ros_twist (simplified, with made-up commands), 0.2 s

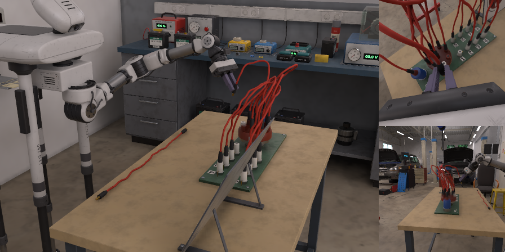R 778 321 1067, 59 -29 -75, -46 -89 -1, 14. Base. Camera 1331 -1377 1566, -38 86 -35, 91 41 0

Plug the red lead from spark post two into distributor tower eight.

twist: {linear: {x: 0.103, y: -0.137, z: -0.151}, angular: {x: -0.30, y: -0.60, z: 0.14}}
gripper: {position: 0.000}
cmd_vel: {linear: {x: 0.000, y: 0.000}, angular: {z: 0.00}}
